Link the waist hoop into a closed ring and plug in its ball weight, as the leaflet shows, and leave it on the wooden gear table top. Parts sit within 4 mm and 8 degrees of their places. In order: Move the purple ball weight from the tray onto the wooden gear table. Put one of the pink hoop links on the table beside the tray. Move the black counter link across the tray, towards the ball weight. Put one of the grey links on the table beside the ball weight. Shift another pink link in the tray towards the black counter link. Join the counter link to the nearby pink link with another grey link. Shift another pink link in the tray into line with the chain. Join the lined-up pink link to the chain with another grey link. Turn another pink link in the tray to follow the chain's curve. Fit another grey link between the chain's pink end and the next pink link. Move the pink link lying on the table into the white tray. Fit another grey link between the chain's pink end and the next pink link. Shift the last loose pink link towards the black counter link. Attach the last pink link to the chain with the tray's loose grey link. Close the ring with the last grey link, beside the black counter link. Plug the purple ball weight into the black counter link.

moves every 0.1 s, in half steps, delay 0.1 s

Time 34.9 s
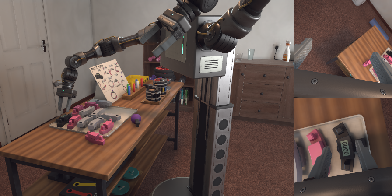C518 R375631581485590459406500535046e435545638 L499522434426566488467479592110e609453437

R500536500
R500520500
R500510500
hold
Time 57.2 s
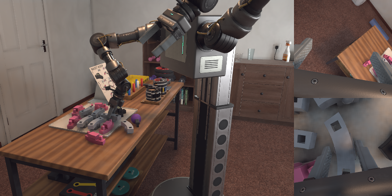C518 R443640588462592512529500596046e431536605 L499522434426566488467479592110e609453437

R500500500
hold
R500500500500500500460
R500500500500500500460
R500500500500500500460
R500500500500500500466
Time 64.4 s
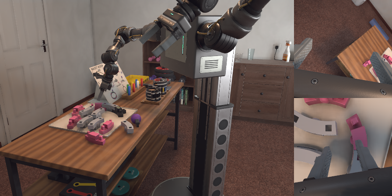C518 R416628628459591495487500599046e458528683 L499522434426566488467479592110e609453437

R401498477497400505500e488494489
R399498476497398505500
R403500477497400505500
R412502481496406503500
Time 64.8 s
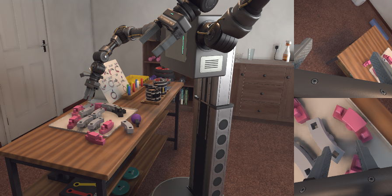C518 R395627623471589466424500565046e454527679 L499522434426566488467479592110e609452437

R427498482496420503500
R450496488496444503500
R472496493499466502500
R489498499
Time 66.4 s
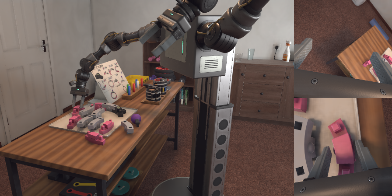C518 R384640621488588455404500526046e443537661 L499522434426566488467479592110e609452437

hold
hold
R500500500500500500460
R500500500500500500460
R500500500500500500460
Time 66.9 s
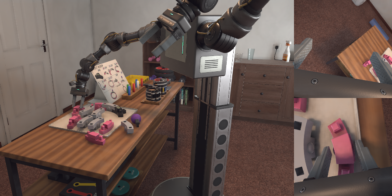C518 R384640621488588455404500526042e443537661 L499522434426566488467479592110e608452437

R501500498500500500465
hold
hold
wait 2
R502484501
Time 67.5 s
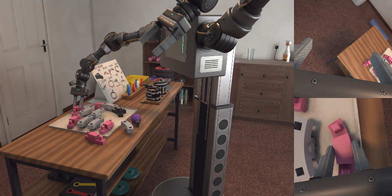C518 R384640621488588455404500526033e443537661 L499522434426566488467479592110e608452437

R500466500
R497442501
R497430498500504500500
R488440489500518500500
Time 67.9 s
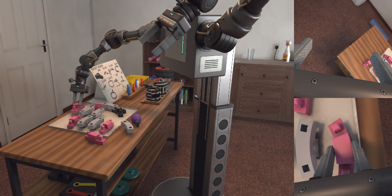C518 R384633621487588455404500527033e443534663 L499522434426566488467479592110e609452437

R482466479500532500500
R479502477500536500500
R483528481499528502500
R490552490
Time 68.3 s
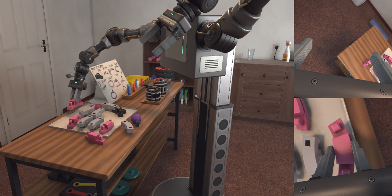C518 R381628617479589459410500544033e444530666 L499522434426566488467479592110e609452437

R497562496500506500500
R500554500
R500536500
R500516500
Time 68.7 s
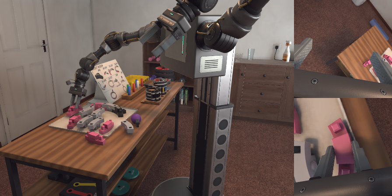C518 R380638616477588459413500548033e443537662 L499522434426566488467479592110e609452437

R502504501
hold
hold
R500500500
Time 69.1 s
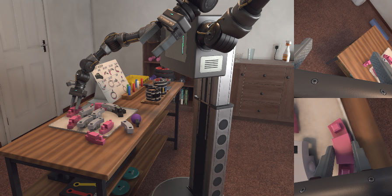C518 R380640616477588459413500548033e443538661 L499522434426566488467479592110e609452437

R500500500500500500513
hold
hold
hold
hold
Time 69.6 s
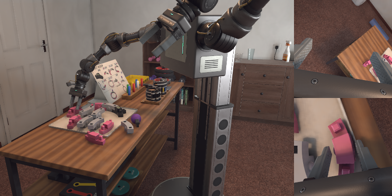C518 R380640616477588459413500548046e443538661 L499522434426566488467479592110e609452437

hold
R500486500e498484503
R502470497
R512448482500498500500
R528438466
R549446441500496500500
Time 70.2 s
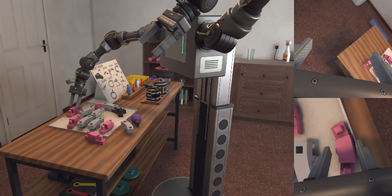C518 R381635615477588459412500548046e443534663 L499522434426566488467479592110e609453437

R567466421501494498500
R582486404501494498500
R584496398501494498500
R588502396501494498500e483502472
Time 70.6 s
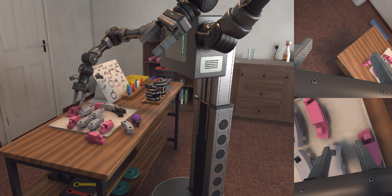C518 R392627602479589459411499546046e444529665 L499522434426566488467479592110e609453437

R586500395501492498500e477504460
R585500397501492498500e473504450
R588500396501492498500
R582502404501494498500
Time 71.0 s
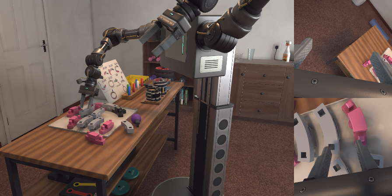C518 R409627581481589459409500541046e440530659 L499522434426566488467479592110e609452437

R572500417
R551500437500496500500
R534498460
R515500481
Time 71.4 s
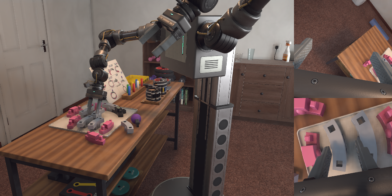C518 R423627565483590459408500539046e436533648 L499522434426566488467479592110e609453437

hold
hold
hold
hold
R502510501
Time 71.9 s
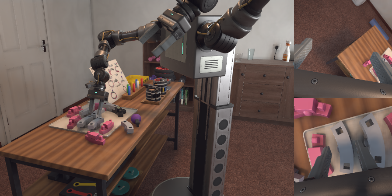C518 R425627563483590459407500538046e435533646 L499522434426566488467479592110e609453437

R502524501
R502544501
R498556499
R499554502e502530488
